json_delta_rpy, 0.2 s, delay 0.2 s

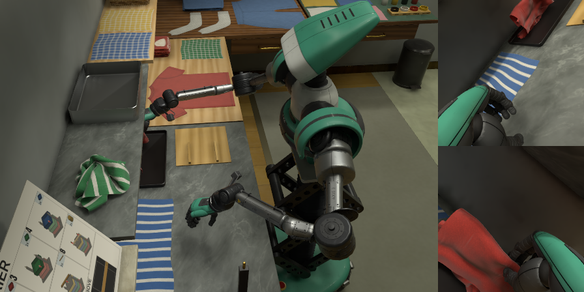R 696 -227 126, 36 9 -93, 89 25 37, 0, tips 16 43 122, 21 57 125, 4 56 124, -13 54 122, -28 56 110. L 429 224 111, -2 0 -100, -90 43 1, 33, tips 14 -23 125, 21 -71 125, 4 -71 125, -13 -71 122, -28 -73 109. Base. Camera 440 1083 1210, -6 -75 -66, -100 8 0

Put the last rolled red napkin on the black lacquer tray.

{"right": {"position": {"x": 0.5, "y": 0.2, "z": -8.3}, "rotation": {"roll": -0.5, "pitch": 0.5, "yaw": 0.0}}}
